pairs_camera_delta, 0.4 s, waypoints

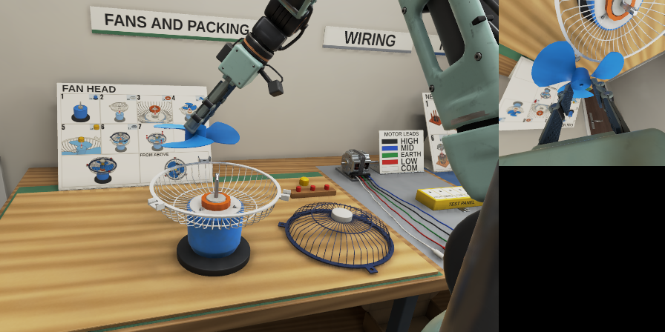R -108 -100 768, -64 66 40, -21 34 -91, 44. Base. Camera 447, 7 -93 -36

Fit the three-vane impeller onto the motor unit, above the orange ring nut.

position x=+59 y=+54 z=-118 rotation rx=-0.6 ry=-0.2 rz=-0.5 grip=-9 | base forward=+0 left=+0 turn_left=+0.0
